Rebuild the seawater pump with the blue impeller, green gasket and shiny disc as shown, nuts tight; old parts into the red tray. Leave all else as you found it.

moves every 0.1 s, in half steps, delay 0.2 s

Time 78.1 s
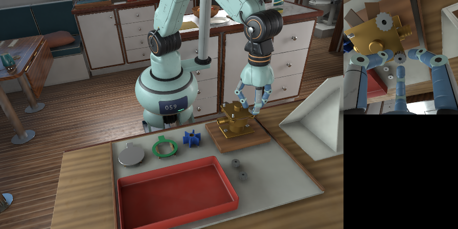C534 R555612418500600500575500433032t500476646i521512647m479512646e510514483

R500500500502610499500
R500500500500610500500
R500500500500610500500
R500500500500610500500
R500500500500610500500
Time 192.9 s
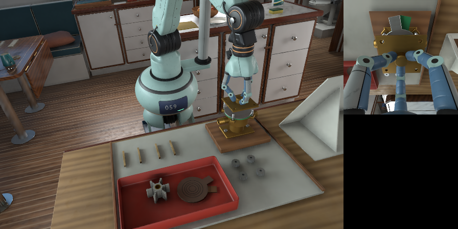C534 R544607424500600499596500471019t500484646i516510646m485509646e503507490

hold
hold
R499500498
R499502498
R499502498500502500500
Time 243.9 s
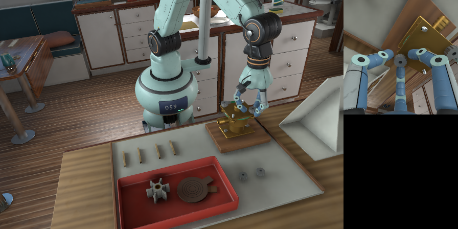C534 R554613417500600500469500595032t500476647i521512647m479512646e510514482

Rt500506500i495497500m504498500
R500500500500502500500t500503500i498499500m501500500
Rt500506498i492496497m507496498
R500500500500504500500t500505500i495497500m504498500
R500500500500512500500i497498500
R500500500500522500500t500499500i501500500m500501500
R500502500500544500500t500504497i494497496m507496496
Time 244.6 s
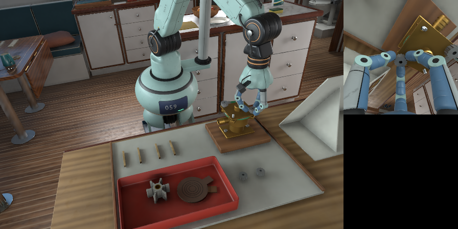C534 R554613417500600500470500595022t500481646i516509646m483510646e510514482

R500502500500570500500t500509494i487494492m513491492
R500500500500592500500t500512494i484492491m516490491
R500498500500606500500m515490492
R502498499500612500500
R502498499501612502500
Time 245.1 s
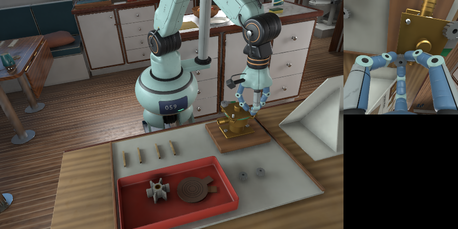C534 R554614418500600500521500598018t500484645i515507645m485510645e510514482

R501498497501612502500i484494492
R501498497500612500500
R499498498500614500500
R499498498500612500500
R501498497500612500500
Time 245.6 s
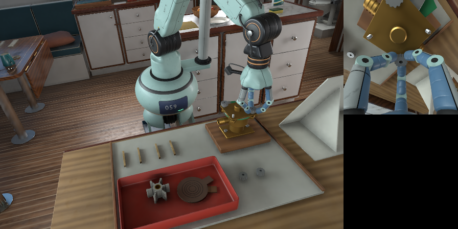C534 R554614418500600500595500530018t500484645i516507645m486510645e510514482

R501498497500612500500
R498498496500614500500i483495492m513489492
R498498496500614500500
R498498496500614500500
R498498496500612500500
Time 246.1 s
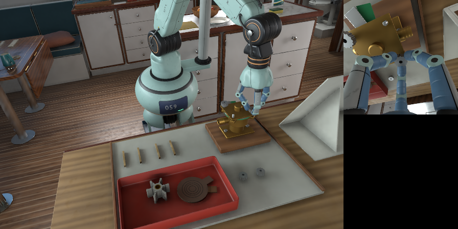C534 R554614418500600500574500433018t500484645i516507645m486510645e510514482

R496498497500612500500
R497498499500612500500
R497498499502612499500
R497498499502612499500
R497498499501610502500
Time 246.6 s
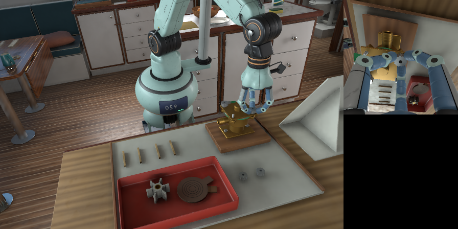C534 R555614418500600500477500403018t500483645i515507645m486510645e510514482

R497498499501610502500
R497498499500612500500
R498498501500612500500
R498498501500612500500
R498498501501610502500
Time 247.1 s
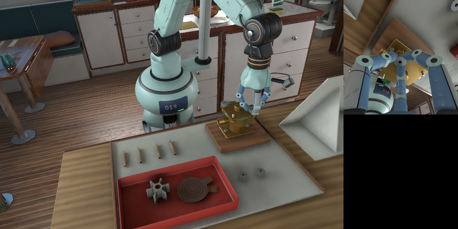C534 R554614417500600500404500472018t500483645i515506645m485509645e510514482

R498498501501598502500
R500498500500580500500
R500498500500546500500
hold
hold
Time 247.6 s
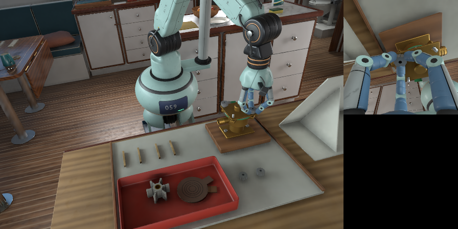C534 R554614417500600500421500561018t500483645i514507645m485509646e510514482

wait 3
R501496502
hold
hold
Rt500508496i488497494m511493493
Rt500503499i496499498m504497498
Rt500499500i501500500m499500500
R501494502t500497500i503501500m497501500
R500486500t500495500i504502500m496502500
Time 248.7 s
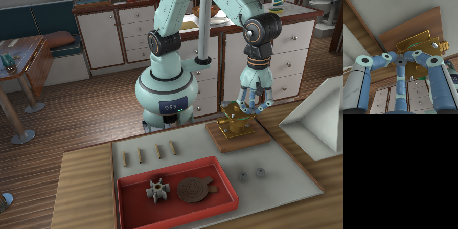C534 R554614417500600500425500566018t500483645i514507645m484509646e510514482

R499476498t500493500i505504500m495503500
R498470485500498500500t500495501i505504501
R499470469500492500500t500497501
R497482445500474500500i502502501m499501501
R495496425500454500500t500499500
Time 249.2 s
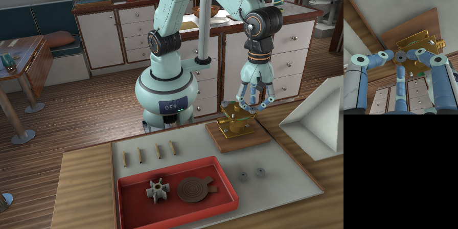C534 R554609416500600500424500565032t500476646i520511646m479512646e510514482

R495506412500428500500
R496510406497408499500
R495526409497396499500
R496546418499394498500
R497566433499396498500
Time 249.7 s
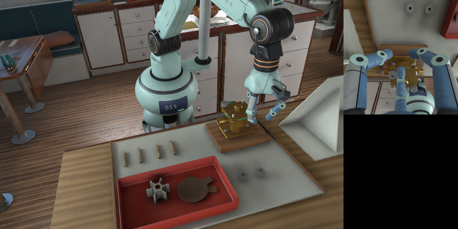C534 R553607396500600500402500518035t500474646i522512647m478513647e513525470

R498578446497402499500
R498580463497422499500
R498574471497448499500
R498554485497472499500
R500536496
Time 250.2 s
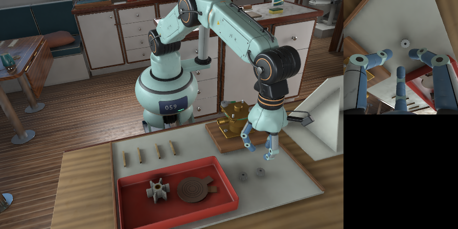C534 R552624379500600501424500435035t500474646i522513647m478513647e517544455

R500516500500498500500
hold
hold
hold
hold
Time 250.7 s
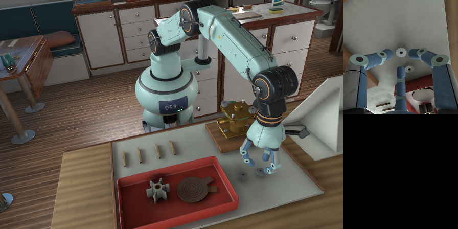C534 R552633377500600500433500425035t500474646i522513647m478513647e517549453

hold
R500502500
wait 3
R500508500
R502518499
R502528499
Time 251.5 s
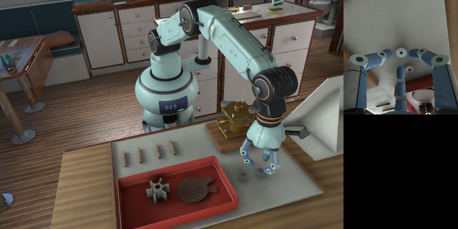C534 R552633377500600500433500426035t500474646i522513647m478513647e517549453

R500532500498498501500
R500526500
R500516500
R500508500
hold
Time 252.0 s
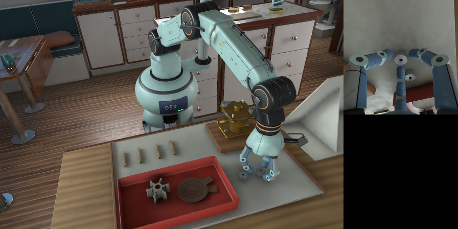C534 R552640377500600500434499425035t500474646i522513647m478513647e518551452

hold
Rt500505500i495497500m505496500
Rt500512500i490494500m511493500
Ri490494500m510494500
Rt500503499i496498498m505498498
Rt500505496i491495494m509495494
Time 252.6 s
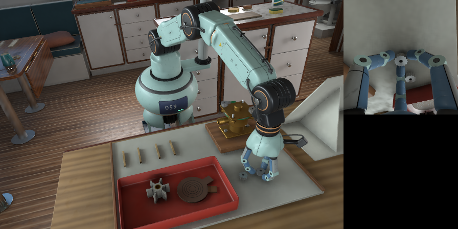C534 R552641377500600500434499425022t500481647i517509647m484509647e518552452

R500500500t500511494i484491490m516491490
R500488500t500513494i483490490m517490490
R500474500i483491491m516491491
R499456503500498500500m516492491
R498440505500490500500
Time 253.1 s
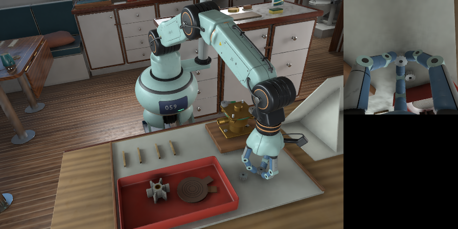C534 R552639377500600499434499425018t500483646i515508646m486507646e518551452

R495436512500462500500
R493440516500432500500
R494448517500412500500
R495456516500402500500
R494462515500396500500
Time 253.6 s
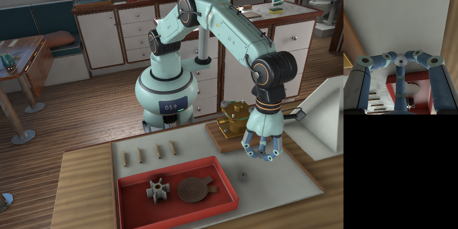C534 R551624379500600499465499406018t500483646i515508646m486508646e516543456

R493466516501396502500
R492468518501394502500
R493468520500392500500
R492470523500394500500
R491474525500394500500
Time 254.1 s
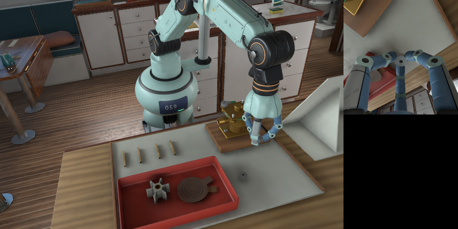C534 R549614384500600499558500418018t500483646i515508646m486508646e514535461

R489476526500394500500
R489480529500394500500
R488484532501394502500
R486488533501396502500
R486490533500396500500
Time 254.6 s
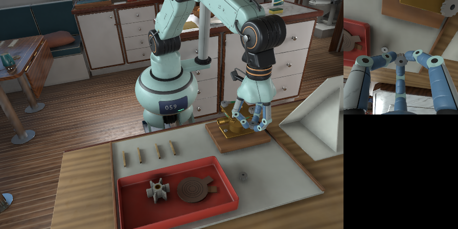C534 R546608392500600500600500504018t500483646i515508646m486508646e511526467

R486492533500396500500
R487496535500394500500
R486498537500394500500i483490490
R484498541500398500500
R481498545500404500500
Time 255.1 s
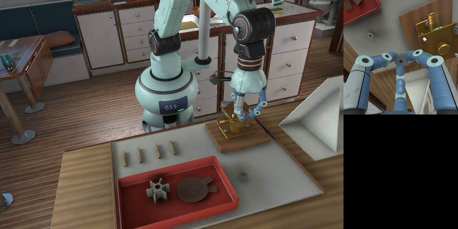C534 R543606401500600500552500585018t500483646i515508646m486508646e508518474

R482502546500422500500
R483506544500446500500
R489512529500472500500
R495518516500488500500
R498512505
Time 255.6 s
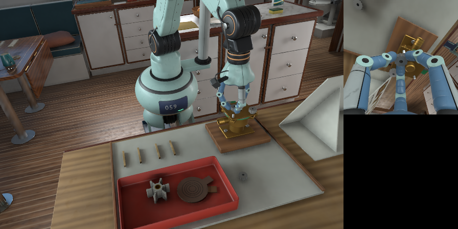C534 R538607413500600500484500599018t500483646i515508646m486508646e503511483

Rt500512494m515493492
hold
R500500500
hold
R502502499
R501504497
R501504497
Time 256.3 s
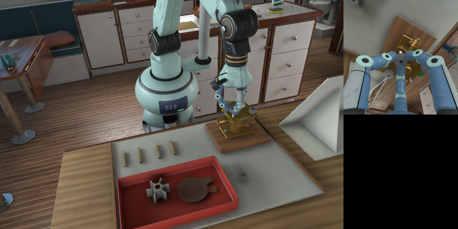C534 R538609414500600500482500598018t500483645i515508646m486508646e503511484

R500506500
R500510500
R500514500
R500516500
R500516500500506500500
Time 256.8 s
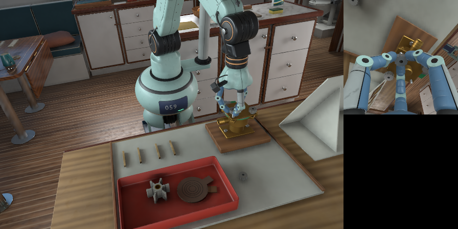C534 R538611414500600500482500598018t500483645i515508646m486508646e503511483

R500510500500534500500
R499502498500566500500
R497502499500592500500
R497502499501608502500
R497500499503614501500
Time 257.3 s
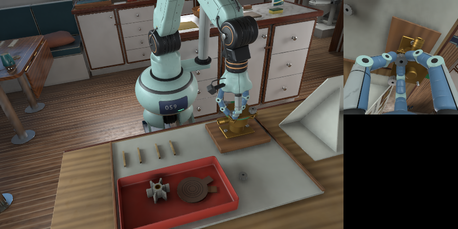C534 R538613414500600500507500600018t500484645i515508646m486508646e504512482

R500500500500614500500
R498500501500616500500
R498500501500612500500
R500502500502616499500
R500500500502614499500
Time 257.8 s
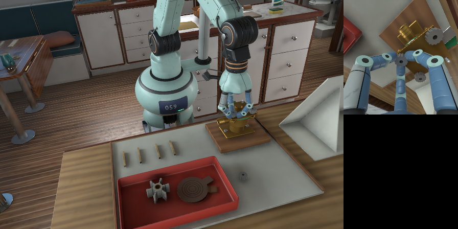C534 R538614413500600500589500545018t500484645i515508646m486508646e504512482

R500500500501614502500
R500500500501614502500
R500500500500614500500
R500500500500616500500
R502500499500614500500
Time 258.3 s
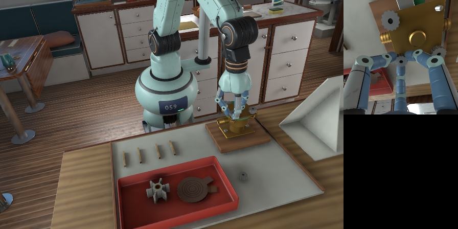C534 R538614413500600500582500443018t500483645i516508646m486508646e504512482

R502500499500614500500
R502500499500614500500
R502500499500614500500
R502500499500616500500
R501500497500614500500
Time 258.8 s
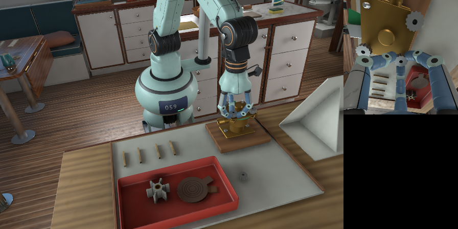C534 R538614414500600500489500401018t500483645i515508646m486508646e504512482

R501500497500616500500
R501500497500616500500
R501500497500614500500
R501500497500614500500
R501500497500616500500
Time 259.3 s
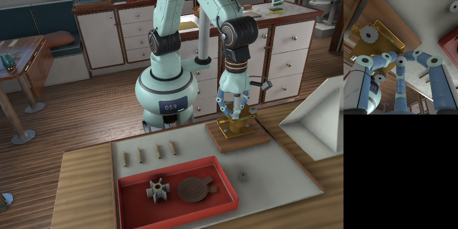C534 R538614414500600500407500463018t500483645i515508646m486508646e504512482

R499500498500614500500
R499500498500602500500
R498500496500582500500
R498500496500548500500
hold
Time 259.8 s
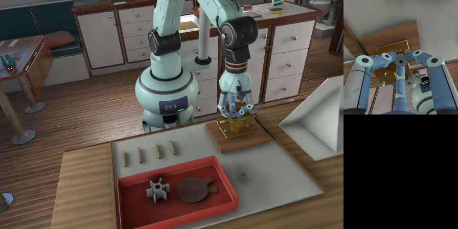C534 R538614414500600500420500561018t500483645i515508646m486508646e504512482

R499500498
R499500498500500500500
hold
Rt501509496i487493493m512493494
Rt500503499i495497498m504498498
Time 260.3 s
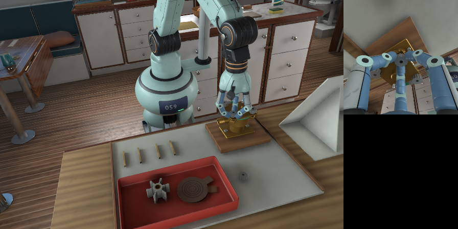C534 R538614414500600500436500576018t500483645i515508646m486508646e504512482

R499500498500490500500t500499500i501500500m499501500
R499498498500462500500t500497500i503501500m498502500
R499496498498432501500t500496500i504502500m497502500
R499492498498408501500
R500492500500394500500
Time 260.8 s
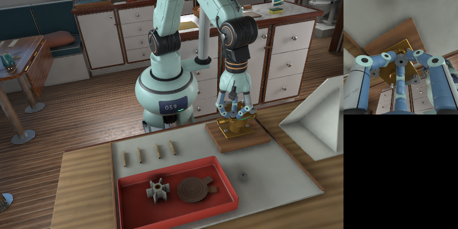C534 R538613414500600500427500568022t500482646i517510646m483509647e504512482

R500494500500386500500t500499500m498501500
R500496500500386500500t500498500i501501500m498502500
R500498500500388500500t500498501
R499500498499388498500t500498501
R499500498499386498500i501501501m499500500
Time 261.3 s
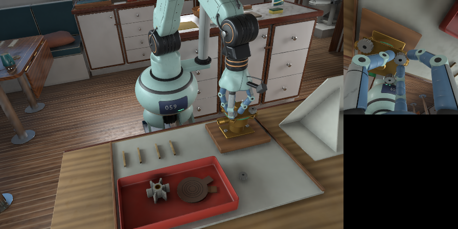C534 R538612413500600500402500478029t500478646i520511646m481511647e504511483

R498500501500386500500t500499500
R500500500500388500500
R500500500500386500500
R500500500500386500500
R500500500500386500500
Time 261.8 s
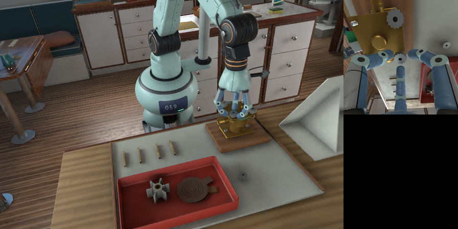C534 R538612413500600500473500404032t500476647i521512647m479512647e504511483

R500500500500386500500
R500500500500386500500
R500500500500386500500
R500500500499386498500
R500500500499386498500
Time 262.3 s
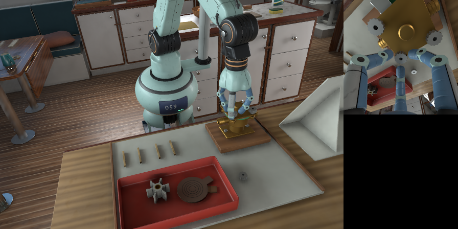C534 R538612413500600500571500429032t500476646i521512647m479512647e504512483

R500500500500386500500
R500500500498384501500
R500500500498384501500
R500500500500386500500
R500502500500386500500
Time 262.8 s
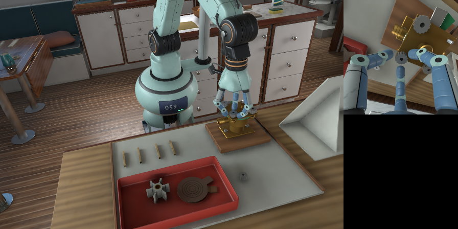C534 R538612413500600500596500529032t500476646i521512647m479512647e504511483

R500504500499386498500
R500506500499388498500
R500506500500400500500
R500506500500418500500
R500504500500454500500
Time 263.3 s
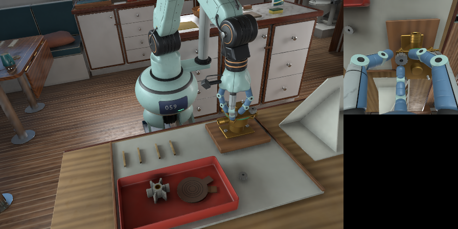C534 R538612413500600500522500598032t500476646i521512647m479512647e504512483

R500502500500484500500
hold
hold
R500500500500502500500t500506500i494496500m505497500
Rt500503500i498498499m502499500
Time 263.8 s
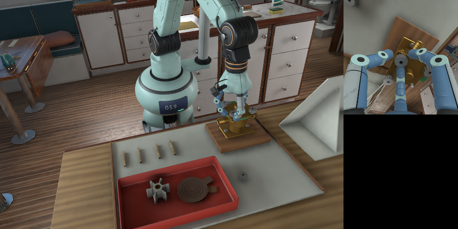C534 R538613413500600500483500598032t500476646i521512647m479512647e504512482

R500500500500504500500t500506498i492495496m508496497
R500500500500506500500t500505500i495497500m505498500
R500500500500512500500i497499500m500501500
R500498500500522500500i502502501m499501500
R500500500500544500500t500501499i496498498m505497498
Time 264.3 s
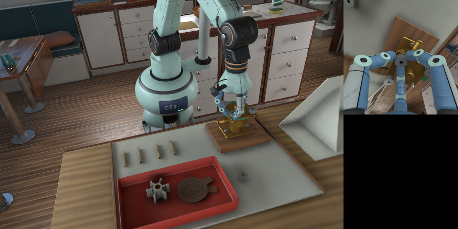C534 R538614413500600501486499599022t500482645i516509646m483510646e504512482

R500502500500568500500t500506496i489494494m512492494
R500500500500590500500t500512494i483490491m518489491
R500500500501606502500t500513493i482491490
R500500500501612502500t500512494
R500500500500612500500
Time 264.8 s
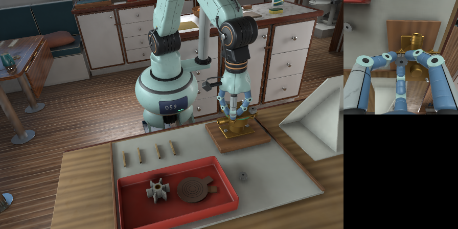C534 R538613413500600500526500597019t500483646i516508646m485509646e504512482

R500500500500612500500m514491492
R500500500500612500500
R500500500500612500500
R500500500500612500500
R502500499503612501500
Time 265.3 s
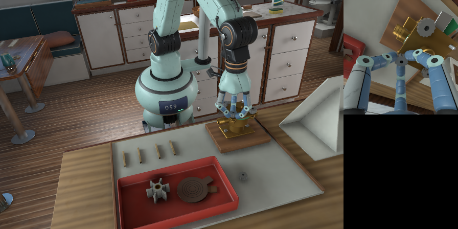C534 R538614413500600500599500516018t500484645i516508646m486508645e504512482

R501500497502612499500
R501500497500614500500
R501500497500612500500
R501500497500612500500
R501500497500612500500
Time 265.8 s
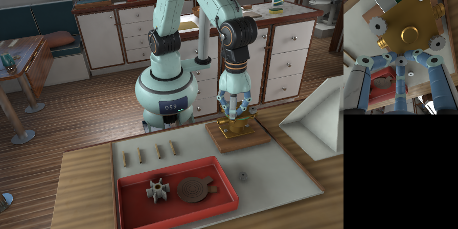C534 R538614414500600500562500422018t500483646i516507646m486508645e504512482

R501500497500612500500
R501500497500612500500t500513494i483493492m514493493
R501500497500612500500
R499500498500610500500
R499500498500610500500
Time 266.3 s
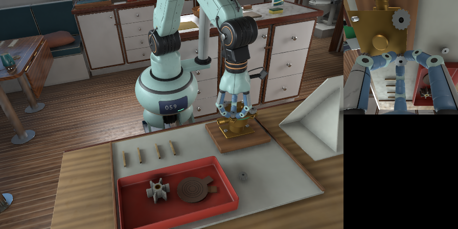C534 R538614414500600500463500407018t500483646i515507646m485507645e504512482

R498500496500612500500
R498500496500612500500
R499500498500612500500t500514493i485492491
R499500498500614500500
R499500498500610500500
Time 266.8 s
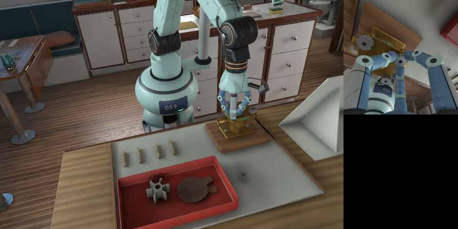C534 R538614414500600500401500485018t500483646i515507646m485507646e504512482

R499500498500598500500
R498500496500580500500
R498500496500546500500
hold
R497500499500502500500
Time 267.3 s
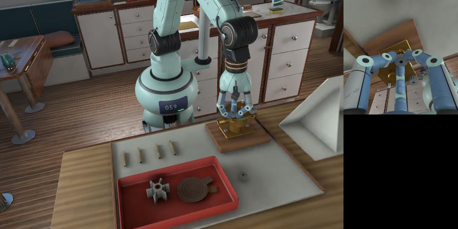C534 R538614413500600500430500572018t500484646i515507646m485508646e504512482

hold
Rt500510495i489493494m512494494
R497500499500498500500t500503498i496498498m504498498
R497500499500490500500t500499500i501501500m499501500
R499498498500462500500t500497500i503502500m497502500
R499494498500432500500t500496500i504502500m496503500
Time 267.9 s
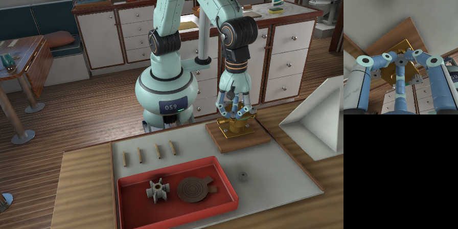C534 R538614414500600500436500577018t500483646i515508646m484508646e504512482

R499492498500408500500
R498492501500394500500
R500496500500388500500t500498500i502502500
R500498500500388500500m499501500
R500500500499388498500t500498500
